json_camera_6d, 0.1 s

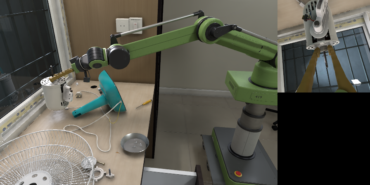R -419 -75 976, -88 32 34, -17 45 -88, 28. Camera 606, 0 -89 -46
{"arm": {"position": [-0.419, -0.075, 0.976], "rotation": [0.437, 0.833, 0.339, -0.172, 0.448, -0.877], "gripper": 0.028}}

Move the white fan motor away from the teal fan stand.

{"arm": {"position": [-0.415, -0.104, 0.980], "rotation": [0.430, 0.836, 0.341, -0.172, 0.447, -0.878], "gripper": 0.000}}
